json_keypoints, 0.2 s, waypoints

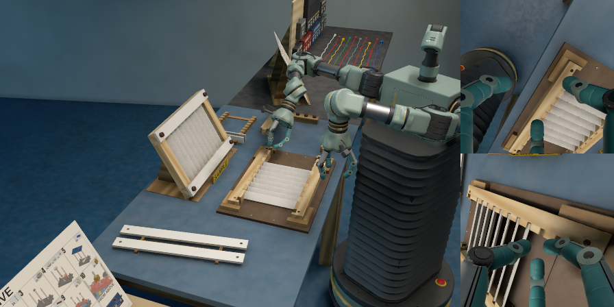R 451 -373 908, 67 16 -73, -71 -18 -69, 17, tips 0 -17 146, 15 8 147, -14 8 146. L 586 41 1031, 0 0 -100, 100 -4 0, 68, tips 0 42 147, 37 -21 146, -36 -21 146. Base. Camera 1714 896 1886, -55 -67 -50, -77 64 0
{"right": {"points": [370.7, -393.0, 995.3, 463.9, -370.1, 920.9, 437.5, -376.6, 895.2], "thumb": [0.0, -17.0, 146.1], "index": [14.6, 8.4, 146.8], "middle": [-14.1, 8.4, 146.1]}, "left": {"points": [585.2, 41.5, 1151.0, 629.7, 39.7, 1031.1, 541.5, 43.0, 1030.9], "thumb": [0.0, 42.0, 146.7], "index": [36.8, -21.3, 146.3], "middle": [-36.2, -21.0, 146.1]}, "base": [0.0, 0.0, 0.000]}

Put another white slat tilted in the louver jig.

{"right": {"points": [372.6, -420.9, 1001.8, 464.0, -419.0, 921.8, 435.5, -419.8, 897.9], "thumb": [0.0, -17.9, 146.7], "index": [13.7, 9.0, 146.2], "middle": [-14.2, 8.4, 146.1]}, "left": {"points": [585.6, 42.1, 1150.8, 630.0, 40.2, 1031.0, 541.8, 43.5, 1030.7], "thumb": [0.0, 41.5, 146.6], "index": [37.2, -21.2, 146.4], "middle": [-36.0, -21.0, 146.2]}, "base": [0.0, 0.0, 0.001]}
